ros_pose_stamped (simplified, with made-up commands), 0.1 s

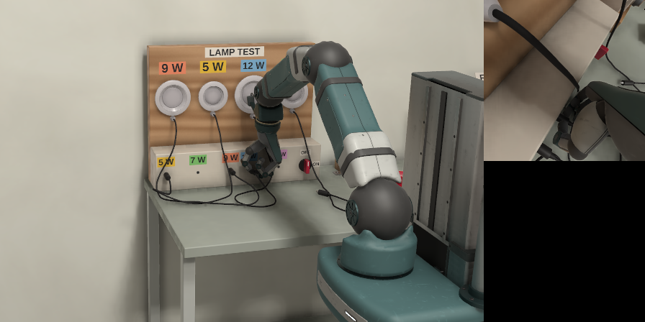R 90 -651 818, 60 -20 -78, -79 3 -61, 1, tips 17 35 106, 18 59 107, 7 44 67. Base. Camera 703 1172 1444, -30 -91 -29, -95 30 2
pose: {position: {x: 0.0896, y: -0.6511, z: 0.8177}, orientation: {x: -0.635, y: 0.698, z: -0.290, w: 0.163}}
gripper: {position: 0.0015}
thumb: {thumb_x: 0.0167, thumb_y: 0.0352, thumb_z: 0.1056}
index: {index_x: 0.0183, index_y: 0.0592, index_z: 0.1068}
middle: {middle_x: 0.0066, middle_y: 0.0441, middle_z: 0.0670}
base: {forward: 0.0000, left: 0.0000, turn_left: 0.000}

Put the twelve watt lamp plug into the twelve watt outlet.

pose: {position: {x: 0.0802, y: -0.6359, z: 0.8305}, orientation: {x: -0.629, y: 0.703, z: -0.291, w: 0.160}}
gripper: {position: 0.0153}
thumb: {thumb_x: 0.0177, thumb_y: 0.0242, thumb_z: 0.1076}
index: {index_x: 0.0173, index_y: 0.0692, index_z: 0.1078}
middle: {middle_x: 0.0066, middle_y: 0.0421, middle_z: 0.0720}
